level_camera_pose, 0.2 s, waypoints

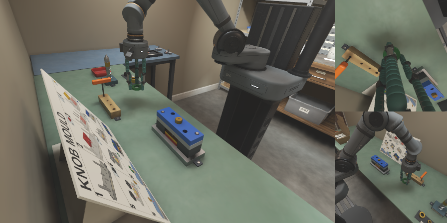R -119 351 737, 0 100 0, 82 0 58, 47. Base. Camera 1266, 4 55 83, 100 -7 0
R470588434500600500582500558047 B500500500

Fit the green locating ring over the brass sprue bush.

R477584424500600500582500557038
